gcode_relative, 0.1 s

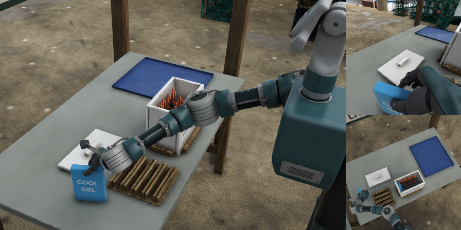R 682 124 148, 51 19 -84, 34 -94 -1, 35, tips 26 28 126, 24 64 124, 4 92 126, -13 91 122, -28 99 105. Base. Camera 77 880 1063, 31 -75 -58, -91 -41 4

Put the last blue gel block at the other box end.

G91 G1 X0.5 Y0.1 Z5.0 A0.0 B0.0 C0.0 S19.7
